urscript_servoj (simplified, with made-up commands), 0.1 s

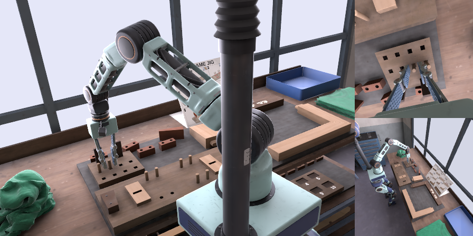R joints -22 51 -11 82 11 49 13, 592 149 67, 0 0 -100, 10 100 0, 28. Torso joints 376. Base. Camera -449 490 731, 76 -49 -43, -56 -82 -7
servoj([-0.3814, 0.8839, -0.1892, 1.4280, 0.1953, 0.8490, 0.2272])
rq_move(204)
set_torso([0.376])
set_base([0.000, 0.000, 0.0000])

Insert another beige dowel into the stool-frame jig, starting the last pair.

servoj([-0.3812, 0.8838, -0.1893, 1.4259, 0.1951, 0.8506, 0.2272])
